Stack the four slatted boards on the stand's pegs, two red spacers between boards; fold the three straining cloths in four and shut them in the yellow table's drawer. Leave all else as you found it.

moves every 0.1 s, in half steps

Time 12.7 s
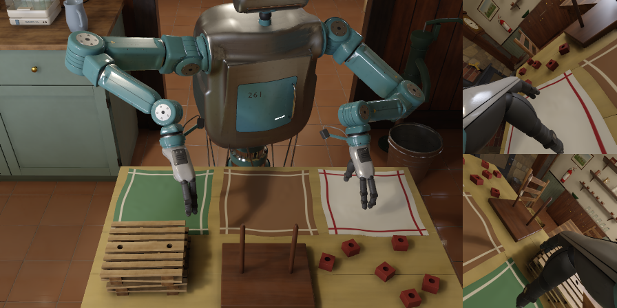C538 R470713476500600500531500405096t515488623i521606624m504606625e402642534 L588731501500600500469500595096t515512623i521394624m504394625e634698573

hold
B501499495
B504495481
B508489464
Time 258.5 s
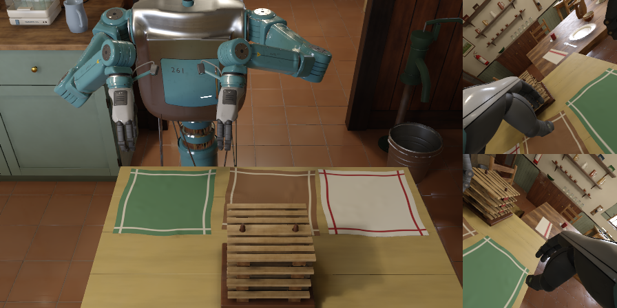C538 R433685499506600500502500400041t515519624i521575625m504575625e382680554 L492684500495600500500500600042t515482624i521425625m504425625e556660559

B477480500
B485487500
B493494500
hold
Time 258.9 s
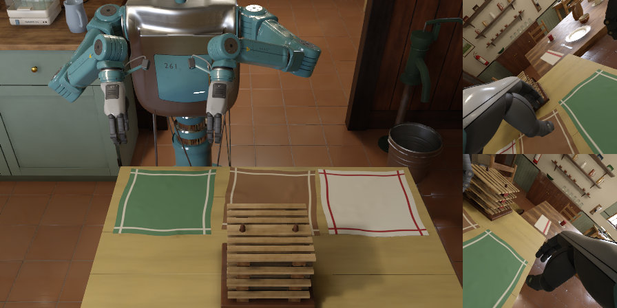C538 R428685504506600500502500400041t515519624i521575625m504575625e376680561 L487684506495600500500500600042t515482624i521425625m504425625e549660566

hold
hold
hold
hold
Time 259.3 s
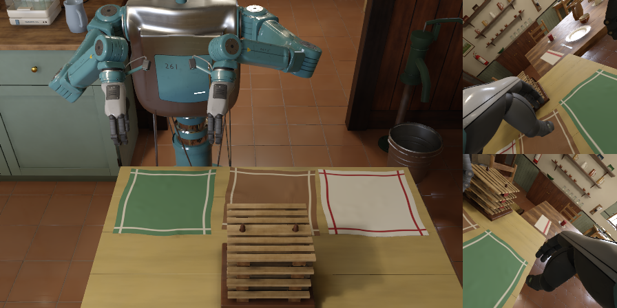C538 R428685504506600500502500400041t515519624i521575625m504575625e376680561 L488684505495600500500500600042t515482624i521425625m504425625e549660566

hold
R500514500 L492514499
R500530500499502502500 L482532497501500498500
R499550497500502504500 L474552496500500496500
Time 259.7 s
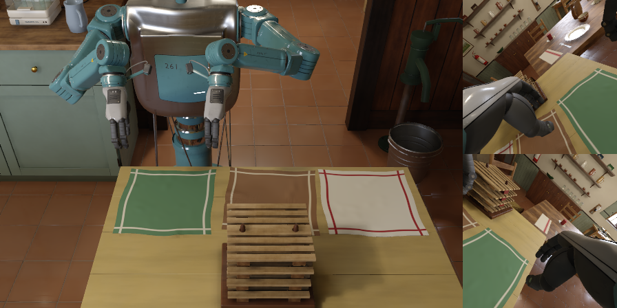C538 R428689504505600500502500400041t515519624i521575625m504575625e376682562 L485689505496600500500500600042t515482624i521425625m504425625e548662566

R501562498500502504500 L470564494500500496500
R501570498500502504500 L469570496500500496500
R500570500498502504500 L472572495
R500572500 L476572496499500497500
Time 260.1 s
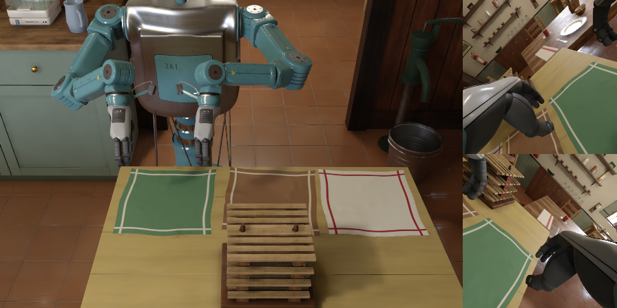C538 R428704504502600500500500400041t515519624i521575625m504575625e374690565 L479704504498600500500500600042t515482624i521425625m504425625e543669564

R501572498499502502500 L480572496e486528498
R500572500 L484572498501500498500
R500572500501500503500 L487574499
R500574500 L492574499
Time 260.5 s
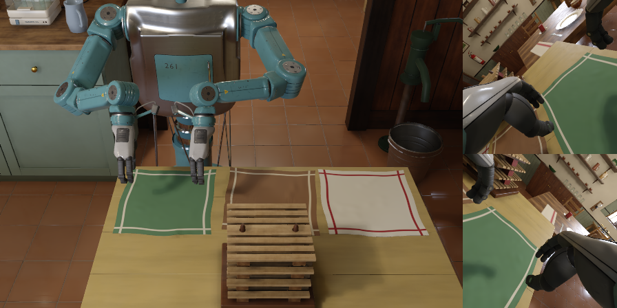C538 R428720503500600500500500400041t515519624i521575625m504575625e373697569 L475720503500600501500499600042t515482624i521425625m504425625e540676564

R500572500 L498574499
R498572499e492526518 L502572501498500499500
R500570500e493524517 L500568500
R500554500 L500554500
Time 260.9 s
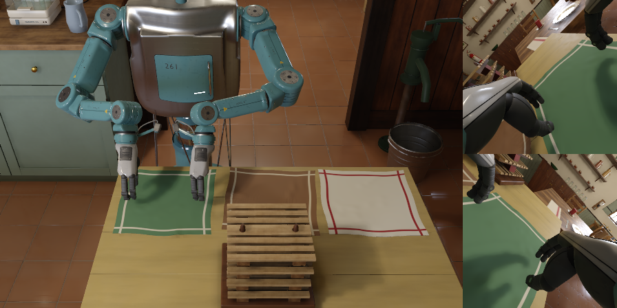C538 R428735503500600501500501400041t515519624i521575625m504575625e372703573 L475735503500600500500500600042t515482624i521425625m504425625e539684565

R500536500 L500536500
R500516500 L500516500
hold
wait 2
L500500500
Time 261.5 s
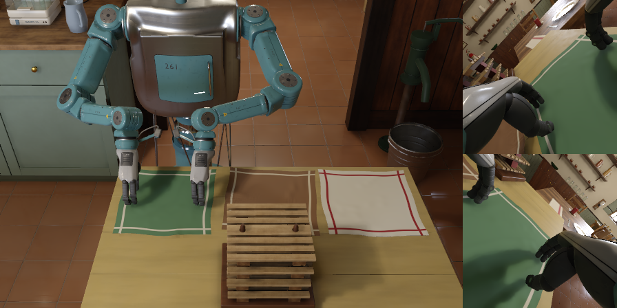C538 R428739503500600500500500400041t515519624i521575625m504575625e372705574 L475739503500600500500500600042t515482624i521425625m504425625e539687566

R500504500 L500504500
R500506500 L500506500
R500508500 L500508500
R500506500 L500506500
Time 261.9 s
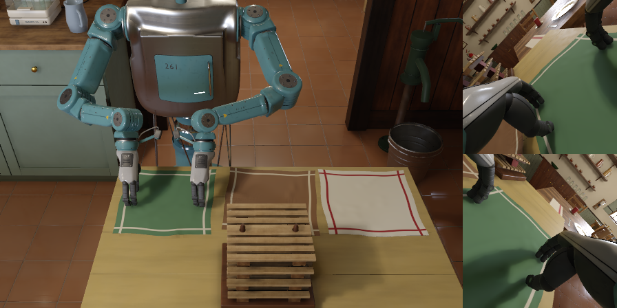C538 R428740503500600500500500400041t515519624i521575625m504575625e372706574 L475740503500600500500500600042t515482624i521425625m504425625e539687566

R500506500 L500506500
R500508500 L500508500
R500508500
Lt501500500
hold
Ri501501500
hold
Lm500499501
Rt500503500i500498500m500499500 Lt501497500i500501500m500501500
Rt501511498i500493499m500496499 Lt501488498i500507499m500504499
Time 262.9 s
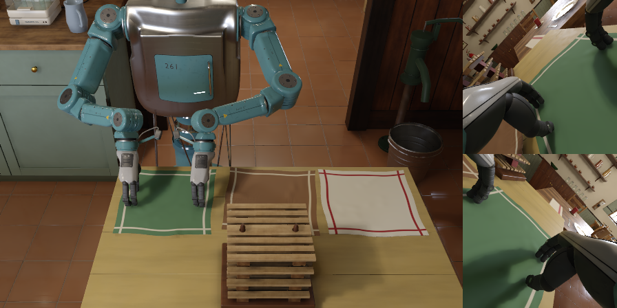C538 R428740503500600500500500400041t515519624i521575625m504575625e372706574 L475740503500600500500500600042t515482624i521425625m504425625e538687566

Rt502520496i499488497m500494498 Lt502479496i500513498m500507499
R500508500t502520495i499487497m500493498 Lt502478495i500514497m500507498
Rt501518495i500487497m500493499 Lt502481495i500513497m500508499
R499506502t500509498i500493499m500495500 L499506502t500493499i500507499
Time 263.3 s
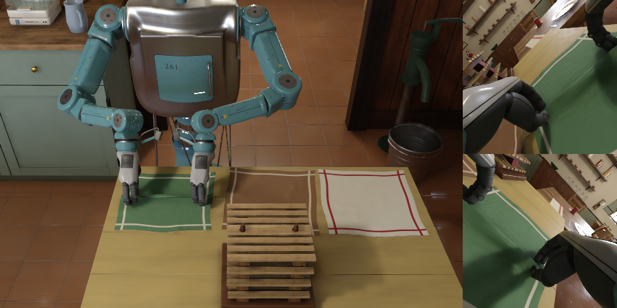C538 R428741503500600500500500400009t517540619i520561622m504567623e373706575 L475740503500600500500500600007t517459620i521440622m504434623e538688566

Rt500500501i500498501m500497501 Lt499502502i500501501
R500506500t499495503i500502502 L500506500t499507503i500498502m500501501
R500508500t499493503m500500502 Lt499507503
Rt499494503i500503502m500500502 Lt499506502i500497502m500501502
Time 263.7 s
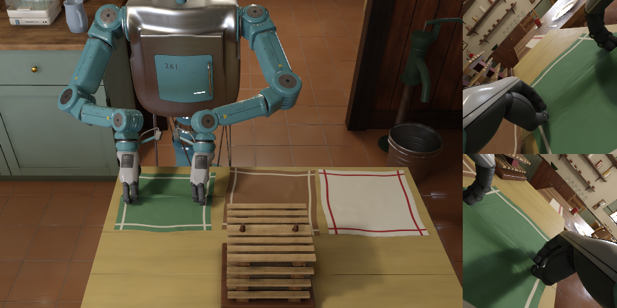C538 R428740503500600500500500400007t516539621i521558623m504564623e373706575 L475740503500600499500501600008t516462622i521442623m504437623e538688566

Rt500495502i500504502 Li500496501m500500501
Rt500493502i500506502m500502501 L501510503t500507501i500494501m500498501
Rt499490502i501508501m500504501 L501510503t500509502i500491502m500495501
R499510502t499489502i501509501m500505501 Lt500510502m500495501
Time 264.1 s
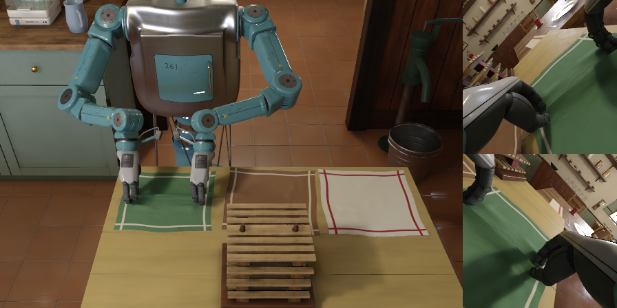C538 R428740503500600499500499400015t515534623i521563624m504565624e373706575 L475740503500600499500501600016t516467623i521438624m504435624e538688566

Rt499489502i501509501m500505501 L500508500t499510502i500492502m500495502
R498510499t500489502i500507501m500504501 Lt500509501i501492501m500496501
Rt500490501i500505501m500503501 Lt500508501i501492501
R497510501t500490501m500503501 Lt500507501m500497501
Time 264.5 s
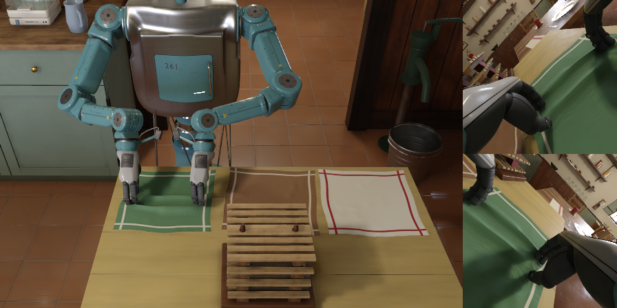C538 R428740503500600500500500400026t515528624i521569625m504568625e373706574 L475740503500600499500501600027t515474624i521432625m504432625e538688566

R497508501t500497501i500500501m500501501 L502508501t500499500i500500501m499500500
Rt501509499i500496500m500498500 Lt501489498i500506499m500504499
Rt501520495i500489497m500494498 Lt502480495i499512497m500507498
Rt503529490i499483494m500491496 Lt502477493i499515496m500508498
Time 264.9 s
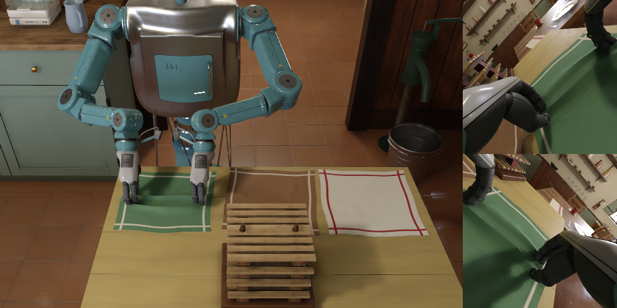C538 R428740503500600500500500400011t516537622i521562624m504565624e373706574 L475740503500600499500501600009t516462621i521439623m504436624e538688566

R499508502t502524491i499485495m500491497 L502506501t502479492i499514495m500508498
R500506500t501513495 Lt501488495i500509497
Rt501509497i500493498 L502506501t501493498i500507498
R498508499t501506498i500494499m500497500 L501506498t500497500i500505499m500500501
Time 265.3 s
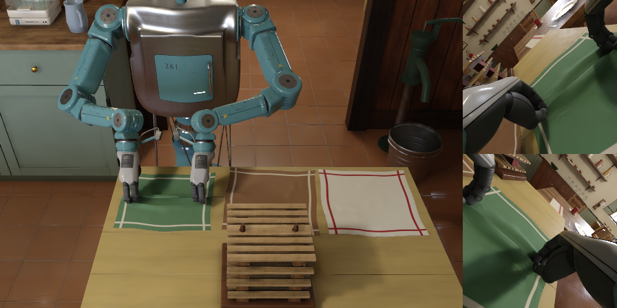C538 R428741503500600500500500400000t516546619i521558623m504560623e373706575 L475740503500600499500501600000t517456620i521442623m504442623e539688566

Rt500502500i500497500m500498501 L501508498t499501501i500503500m500499501
Rt500499501i500499500m500499501 Lt499503501i500501500m500499501
Rt500499501i500499500 Lt499504502i500500501m500499501
Rt500498502i500500501 Lt499505502i500499501
Rt500504499i500497500m500498500 Lt500499500i500501500m500500501
Rt501510496i500493498m500496499 Lt501490497i500506498m500503499
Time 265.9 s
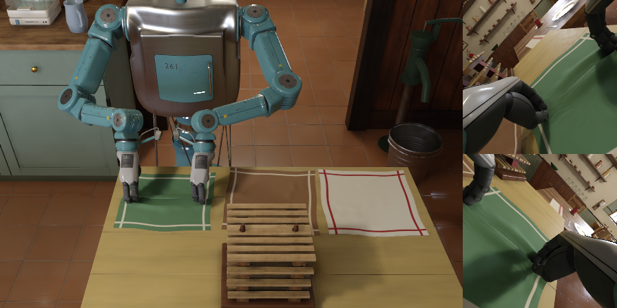C538 R428740503500600499500499400000t516544621i521557623m504559624e373706575 L475740503500600499500501600002t516459622i521444624m504441624e538688566

Rt502517492i500488495m500493498 Lt502482493i499511496m500506498
Rt502518492i499488495m500492498 Lt502481491i499513495m500506498
Rt502518491i499488495m500493497 Lt502481491i499514495m500507498
Rt502519491i499487495m500493497 L499508502t502482491i500515494
